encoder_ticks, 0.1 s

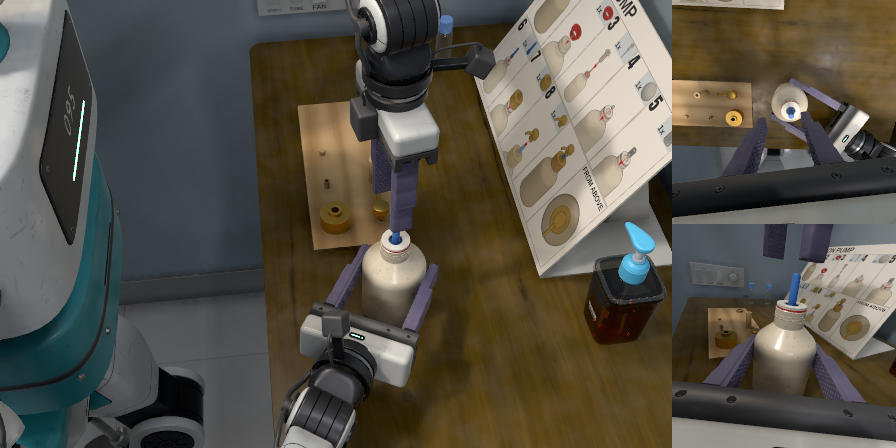R joints 32 32 -77 95 -127 -5 -12, 455 86 71, 45 87 -17, 89 -46 -1, 79. L joints 104 27 -104 100 -79 80 -98, 445 88 194, 1 0 -100, 18 -98 0, 52. Torso joints 358. Base. Camera 326 -552 926, 5 64 -76, 99 -11 -2
2414,2417,1177,3134,601,1994,1909,79,3233,2350,867,3186,1150,2964,929,52,358,0,0,2048

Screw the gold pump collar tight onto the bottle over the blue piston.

2413,2418,1180,3135,601,1998,1908,73,3258,2413,859,3242,1157,2969,1120,61,358,0,0,2048
